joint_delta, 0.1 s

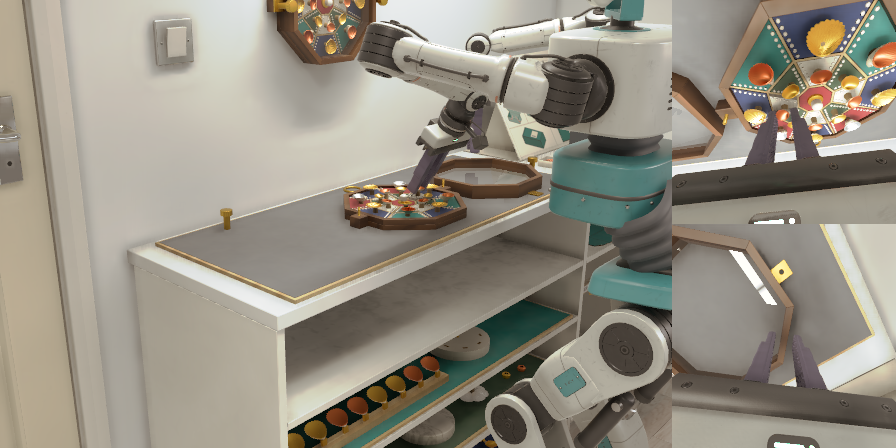R joints 103 35 -112 71 105 -79 -16, 569 -263 74, 0 0 -100, 75 -66 0, 27. L joints 103 24 -114 119 61 -73 -77, 477 75 56, 50 1 -87, -2 100 0, 21. Torso joints 257. Base. Camera -614 1419 550, 67 -67 -32, -71 -71 -1

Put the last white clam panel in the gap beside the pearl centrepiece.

L494498496496493503502515 B500500500
